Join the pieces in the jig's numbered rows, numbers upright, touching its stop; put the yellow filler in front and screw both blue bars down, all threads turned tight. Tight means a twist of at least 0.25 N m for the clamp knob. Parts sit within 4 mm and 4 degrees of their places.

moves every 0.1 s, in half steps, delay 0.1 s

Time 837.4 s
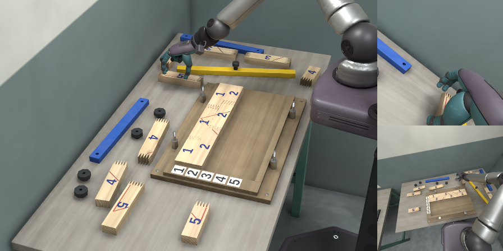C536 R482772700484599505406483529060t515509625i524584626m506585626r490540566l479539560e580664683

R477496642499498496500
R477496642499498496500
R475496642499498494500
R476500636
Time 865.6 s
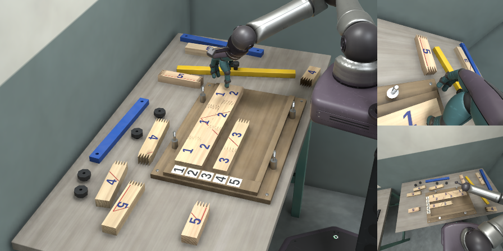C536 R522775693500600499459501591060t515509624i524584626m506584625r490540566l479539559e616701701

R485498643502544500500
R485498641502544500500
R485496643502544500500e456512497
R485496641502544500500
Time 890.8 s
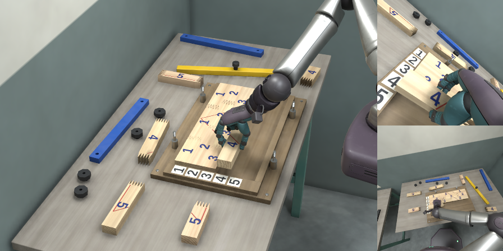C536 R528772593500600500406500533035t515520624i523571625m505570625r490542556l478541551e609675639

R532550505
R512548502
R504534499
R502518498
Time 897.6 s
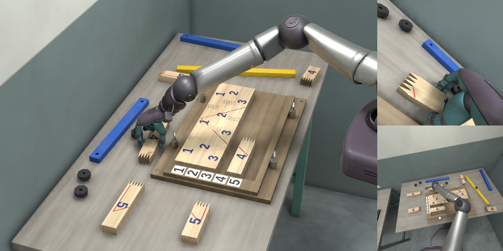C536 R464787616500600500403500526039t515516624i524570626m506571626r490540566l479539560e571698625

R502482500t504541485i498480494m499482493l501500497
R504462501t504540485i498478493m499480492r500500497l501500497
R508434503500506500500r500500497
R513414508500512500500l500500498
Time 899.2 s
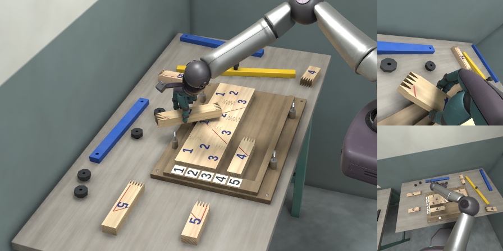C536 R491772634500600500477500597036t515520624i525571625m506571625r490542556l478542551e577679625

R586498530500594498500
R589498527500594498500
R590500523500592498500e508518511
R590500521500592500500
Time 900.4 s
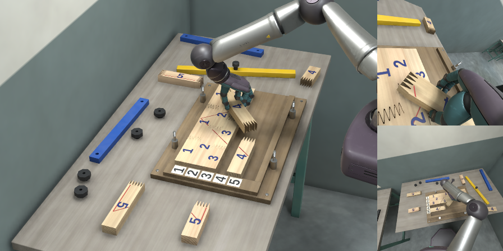C536 R533772644500600500597500526036t515520624i525571625m506571625r490542556l478542551e587683633

R585498498498580500500
R572502495498568500500e567510527
R551516496498548500500
R533536497500532500500
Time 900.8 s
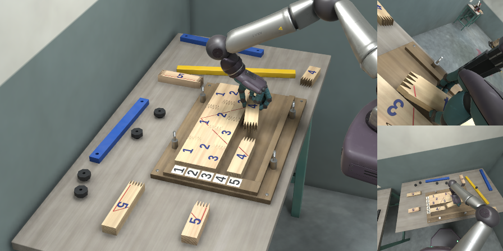C536 R547772645500600500598500479036t515520624i525571625m506571625r490542556l478542551e598683638

R516548499
R508548499
R502534498
hold
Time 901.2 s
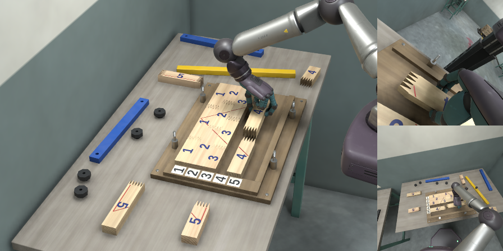C536 R551779645500600500594500466036t515520624i525571625m506571625r490542556l478542551e601687640

Rt506540484i496478493m499481493r500501500
hold
hold
R505502495498500500500
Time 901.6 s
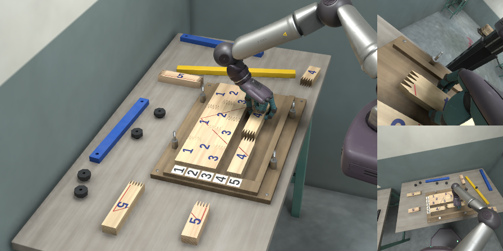C536 R551781645500600500594500466035t517520624i523571625m506570625r490543556l478542551e601689640

R508508489498500502500
R507508485
R505506485t502540485
R500502486
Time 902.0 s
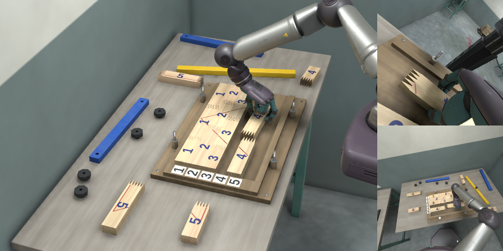C536 R552782643499600499594500466035t518520624i523571625m505570625r490543556l478542551e602689640

R496500485
R493498479
R492498472
R491498470t501540485
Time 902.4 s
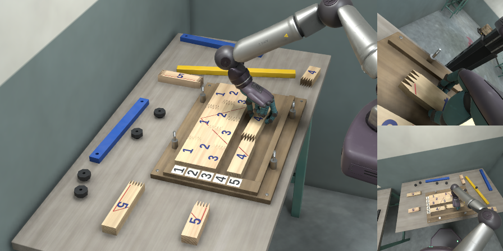C536 R552783641499600499594500466035t517520624i523571625m505570625r490543556l478542551e601689640

R492498472
R495498481
hold
hold
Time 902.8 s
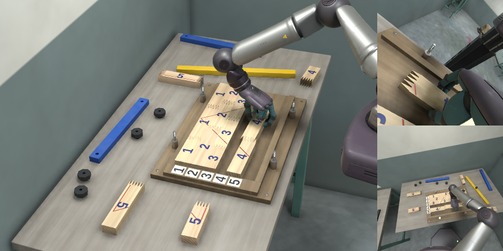C536 R550783637499600499594501466035t516520624i523571625m506571625r490543556l478542551e600689640

hold
Re492492497
Re480472489
Re467452478
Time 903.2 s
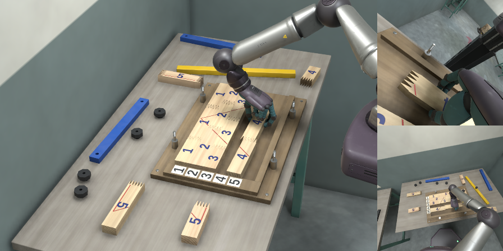C536 R550783637499600499594501466035t516520624i523571625m506571625r490543556l478542551e600689640

R499498494e456442471
Rt501540485e451438464
Rt500536488i498480494m500483493e450442461
Rt499517496i499491498m500492498e462458470
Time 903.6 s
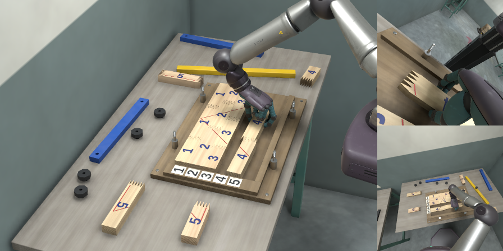C536 R550783637499600499594500466035t516520624i523571625m506571625r490543556l478542551e594681636

Rt500499500i500501500m500501500
R499498494t500498500i500503500m499503500
Rt500497500i500505500m499504500
Rt499489499i500513500m500512500r500499502l500499501
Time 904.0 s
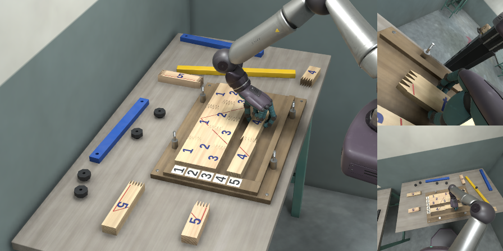C536 R550783636499600499594501466041t517517624i523573625m506573625r490543556l478542551e590675632

R502498500i500510500r500500504l501498505
R502488500t499494500r500499504l500499504
R502472500t499499501r500498506l501498504
R505460505500496500500t499501501l501498503
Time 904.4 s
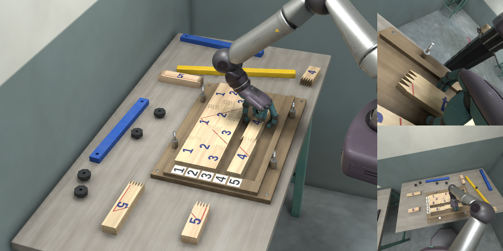C536 R550782636499600499594500466061t516508624i523584625m506584625r490542560l478540555e590675632

R512456512500486500500r500500502l501499503
R524466528500468500500t500501500r500500502
R535480546500448500500r500500502
R546492564500432500500l500500501
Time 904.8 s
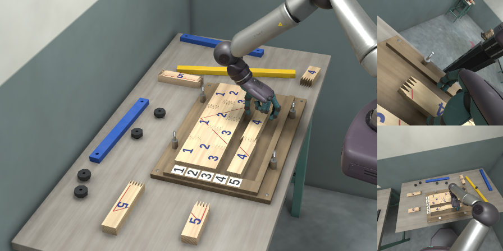C536 R552776639499600499597501475060t515509625i523584625m506584625r490541564l479539558e592670631

R555498574500420500500l500500501
R560498581500412500500
R560498581500408500500
R560498581502408500500
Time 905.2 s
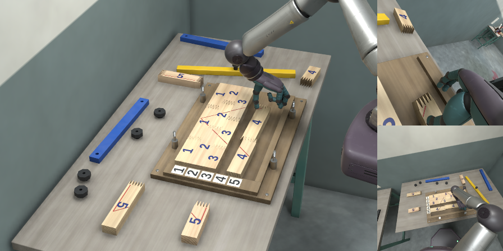C536 R560775651499600498598501519060t515509625i523584625m506584625r490541565l479539559e597666631

R560498581502408498500
R562498583502408500500
R562498581502408500500
R562498581502408500500
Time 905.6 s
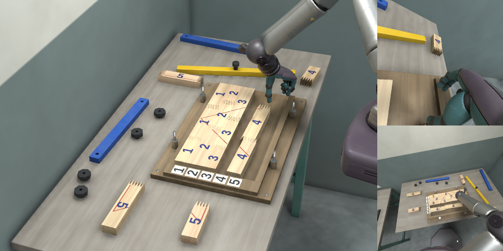C536 R570775665500600499576501565060t515509625i523584625m506584625r490541565l479539559e606659631

R560498581502408500500
R560498581502408500500
R560498581500408502500
R562498581500410502500
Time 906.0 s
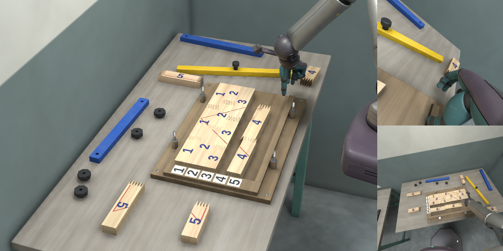C536 R580775680501600499527501596060t515509625i523584625m506584625r490541565l479539559e623653629

R562498581500410502500
R562498581502408502500
R562498583502408502500
R562498583502408502500
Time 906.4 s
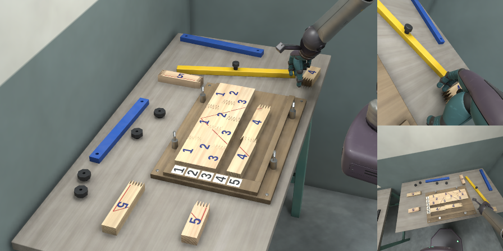C536 R588775692501600499483501599060t515509625i523584625m506584625r490541565l479539559e632652629

R561498585502408502500
R560496583502410502500
R560496581502410502500
R556504568500420502500
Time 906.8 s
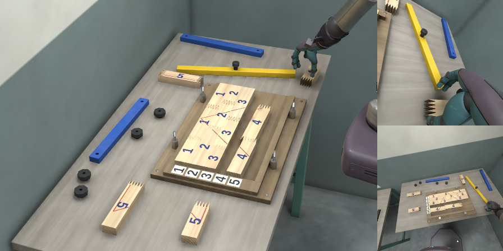C536 R598776706501600500437500577060t515509625i523584625m506584625r490541565l479539559e632655631

R548514556500432502500
R533526536500452500500
R519536521500472500500
R509532508
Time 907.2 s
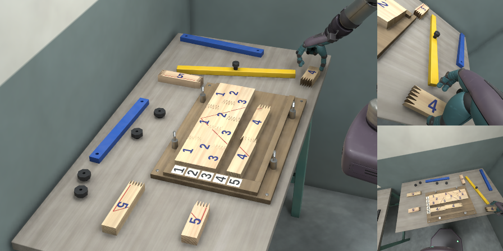C536 R605778715500600500413500550060t515509625i523584625m506584625r490541565l479539559e635668637

hold
hold
hold
hold
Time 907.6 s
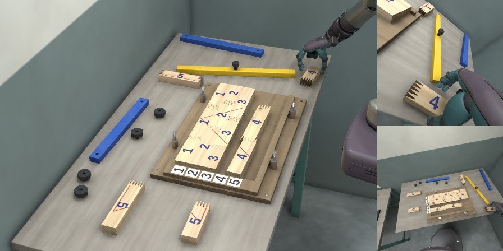C536 R606782716500600500412500547060t515509625i523584625m506584625r490541565l479539559e636673639

hold
hold
R499498496
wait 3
R500508498500498500500t500502500i500498500m500498500
R500520498t500504500i500495500m500495500
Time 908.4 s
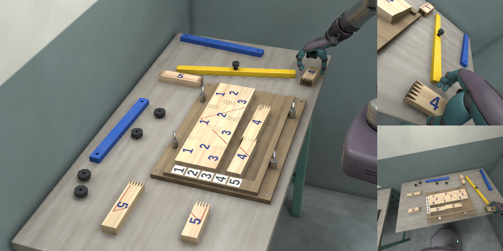C536 R606782716500600500412500547060t515509625i523584625m506584625r490541565l479539559e636673639

R500530498t500504500
R500528498t500504500i500495500m501495500
R500520498t500504500i500495500m501495500
Rt500504500i500495500m500495500
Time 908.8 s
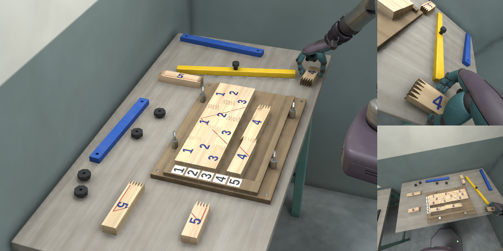C536 R606786716500600500411500546051t515513625i523579625m506579625r490541565l479539559e636676640

Rt500504500i500495500m500495500
Rt500504500i501495500m500495500
Rt500505500i501495500m500495500
Rt500501500i500499500m500499500
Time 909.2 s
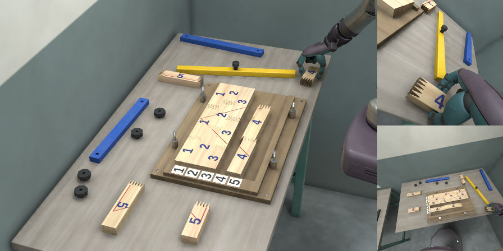C536 R606787716500600500411500546040t515517625i524573625m506573626r490541565l479539559e636677640

Rt501516497i499493499m500493498r500500499l500501499
R500496498t502531491i498486496m499486494r500500497l501501498
R500482498t504541485i498480494m499481492l501501497
R499464496m499481492r500500497
R493436491t504541484i498478493m499479492r500500497l500500498
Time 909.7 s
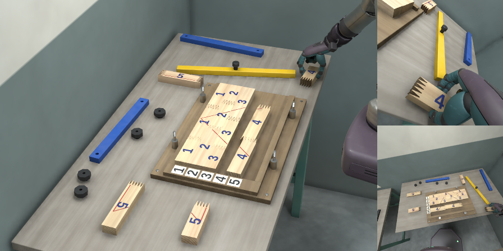C536 R606787716500600500411500546036t515520624i524571625m506571625r490541563l479540557e636677640

R483416479500498500500l500500498
R460420457500496500500r500500497l500500498
R436440433500494500500
R415466413500492500500r500501497l500501498
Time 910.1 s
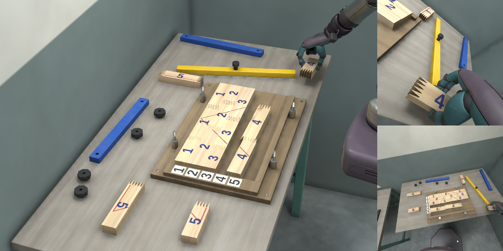C536 R603776714500600500411500546035t515520624i524571625m506571625r490541560l479540554e635667637

R402482403500492500500
R397492396500490500500e470450473
R396496394500490502500r499501498l500501498e470456475
R396498392500490500500
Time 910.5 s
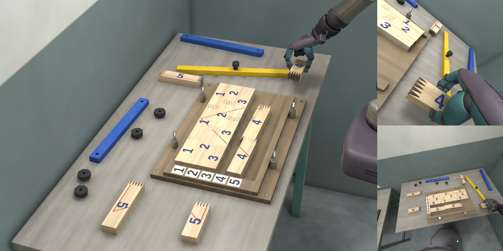C536 R586772697500600500409500541035t515520624i524571625m506571625r490542557l478541552e630655631

R398498394500490500500
R403498399500492500500
R415502411500492500500
R438518433
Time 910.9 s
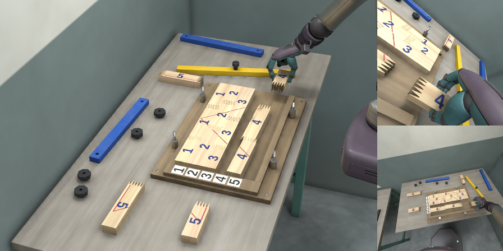C536 R572772683500600500407500537035t515520624i524571625m506571625r490542556l478542551e627651628

R462534457
R481548479498498502500
R493548491
R499534496
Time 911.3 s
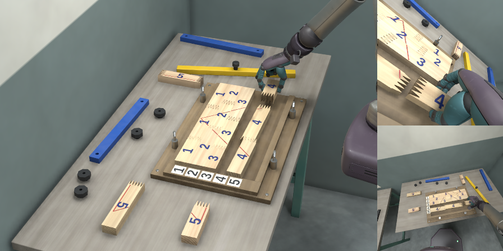C536 R563776674500600500406500534035t515520624i524571625m506571625r490542556l478542551e626653630

hold
R500504498502500500500
hold
hold
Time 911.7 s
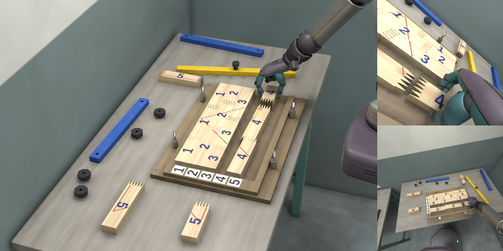C536 R563781674500600499406500534035t515520624i524571625m506571625r490542556l478542551e627657632

hold
R501504494
R499508492498502500500
R500508490
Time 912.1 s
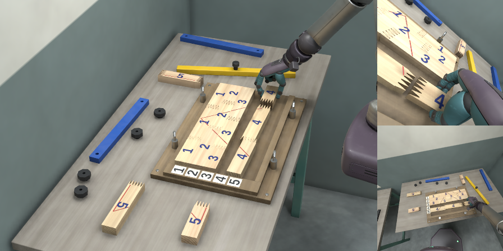C536 R563781673500600500406500534035t515520624i524571625m506571625r490542556l478542551e628658632

R498504488
R498502486
R497500483
R493498479
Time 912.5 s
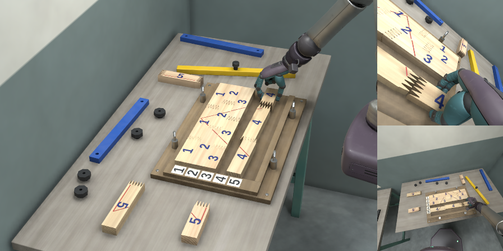C536 R563782672500600499406501535035t515520624i524571625m506571625r490542556l478542551e628658633

R492498472
R490498472
R492498474t505540484i496478493r500501500
R495498481
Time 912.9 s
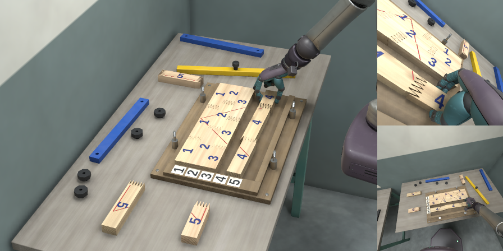C536 R561782668500600499406500535035t515520624i524571625m506571625r490542556l478542551e630658633

hold
R499498494
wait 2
R499498494t502522495i500488498m500489497
Rt501500500i500499500m500499500
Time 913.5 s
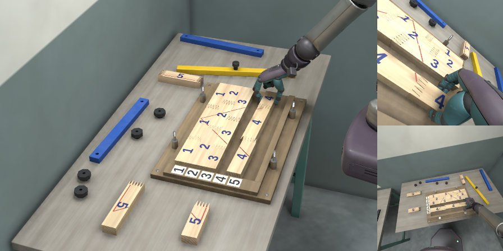C536 R561782667500600499406500535035t516520624i522571625m506571625r490543556l478542551e631659633

R501498492t500498500i500502500m500502500
R503500492t500497500i499504500m500504500
R505500495t500492499i500510499m500510499r500499502l500499501
R506500499i501509500r500497503l501498505
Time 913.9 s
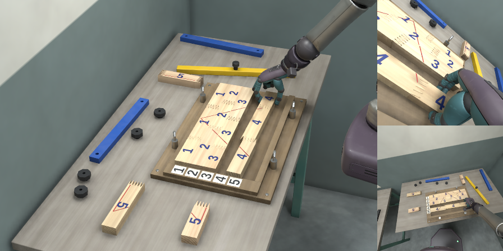C536 R561782666500600499406500535041t515517625i522574626m506573626r490543556l478542551e631659633

R504498499503500505500t500497500i501504500m500504500r500498506l500499504
R504496499504500511500m501500500r500499504l501498504
R503492496509500522500t500502501i501499500l501499504
R503488496511498530500t500502500i501499500r500500502l501499504
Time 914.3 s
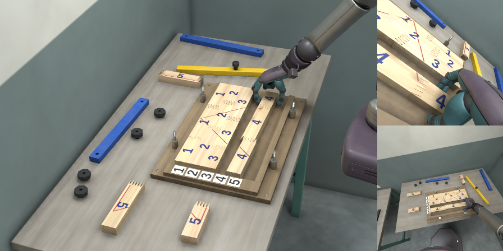C536 R561783666498600500406498535054t515511624i523581625m506581625r490540561l478540555e635660634

R503484496514498537500r500500502l500500503
R502480500516500539500r500500502
R500482502515500535500r500500502
R495486503512502528500r500500502
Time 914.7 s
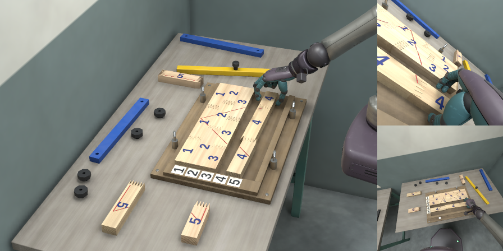C536 R561781666481598506408480533052t515513624i524580626m507580625r490540564l478539559e660678634

R483490507509500518500
R466496511504500511500r500500501
R453498515
R447500512
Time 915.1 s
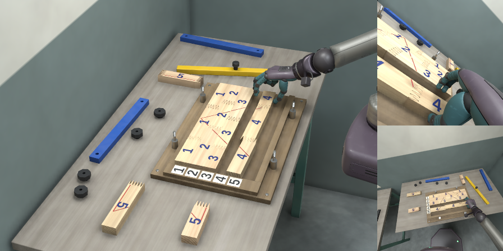C536 R559779667469594512411467532052t515513624i524580626m507580625r490540566l478539560e671692632

R453498492
R461498467e497536506
R465498431e515564496
R461498404t501504501e524588490
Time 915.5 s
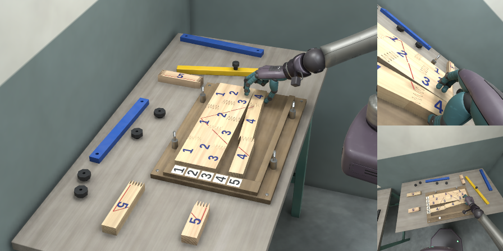C536 R551779668468594511412466532055t514510624i524580626m507580625r490540566l478539560e666695635

R456498385e520604487
R455498379t502506500e508608487
R453498377t502508500e498604489
R453498375e483602491
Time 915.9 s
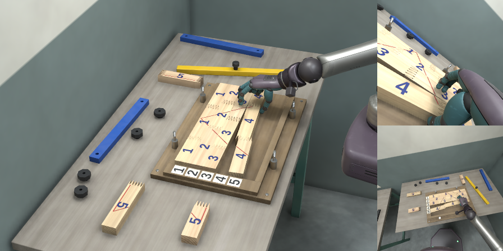C536 R545779652468594511412466532057t513509625i524580626m507580625r490540566l478539560e669710633

R452498373t503510500e471600493
R452498373t504512499e459600493
R451498375t504513499e448594496
R449498374t505514499e436594496
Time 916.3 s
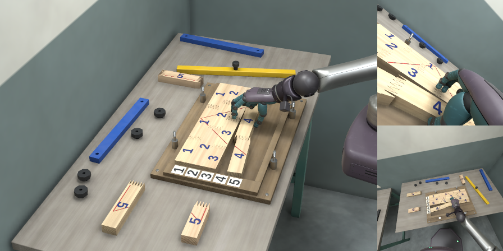C536 R538779632468594512412466532057t513508625i524580626m507580625r490540566l478539560e666725632

R451498375e422570506
R451498375e401534522
R451498375e383510534
R449498362t516511501e360494538
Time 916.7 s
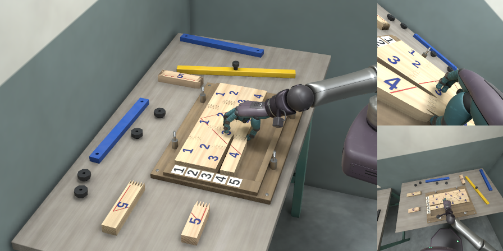C536 R531779614469594513412466532053t503512623i524580626m507580625r490540566l478539560e655736633

R449498364t520517501e345490534
R452500381t513519499e344482525
R462498407t510519499e364476516
R471498430t506518498e396486505
